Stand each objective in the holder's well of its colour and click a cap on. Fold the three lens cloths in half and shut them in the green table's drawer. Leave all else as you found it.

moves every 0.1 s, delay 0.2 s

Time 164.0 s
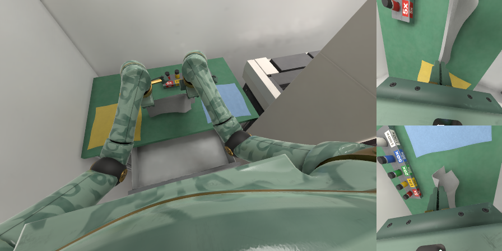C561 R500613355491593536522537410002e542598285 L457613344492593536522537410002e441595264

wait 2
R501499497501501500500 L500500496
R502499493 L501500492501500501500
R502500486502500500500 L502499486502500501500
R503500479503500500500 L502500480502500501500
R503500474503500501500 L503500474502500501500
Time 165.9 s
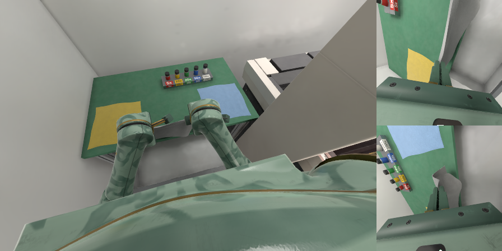C561 R505613318488586550519551416002e554610254 L461613307488586549520550416002e440609231

R502514484e520500492 L502515485500500500500
R502522492499500500500 L501522492498500499500
R501527497498500499500 L500527496497500499500
R500530499497500499500 L500529499497500499500
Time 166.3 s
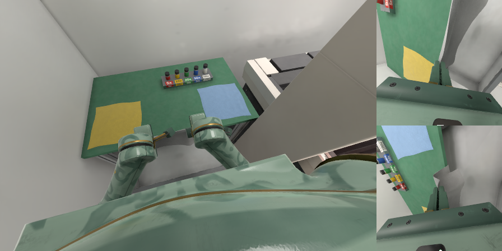C561 R506616310488585551519552417002e562610249 L462617300488585551519552417002e434610222

R500531500496500499500 L499530500497500499500
R500531501 L499530501497500499500
R501530501497500500500 L500530500497500499500e484496502
R501527500497500500500 L500527500
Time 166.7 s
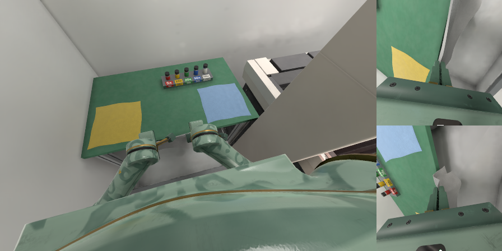C561 R506630309490588547520548415002e569610250 L462630299489588546520548415002e427609220

R500523500497499500500 L499523500498500499500
R500516500 L499516500
R500509501499500500500 L500509500499501500500
R501504500 L500504500
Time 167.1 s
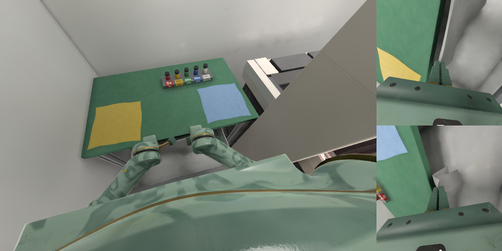C561 R506641309490589543520545413002e573609252 L462641299489590543521545413002e422608221

hold
hold
hold
hold
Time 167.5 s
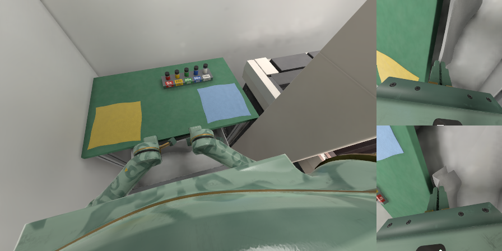C561 R506643309490590543520544413002e574608252 L462643299490590543520544413002e421608221

hold
hold
hold
hold
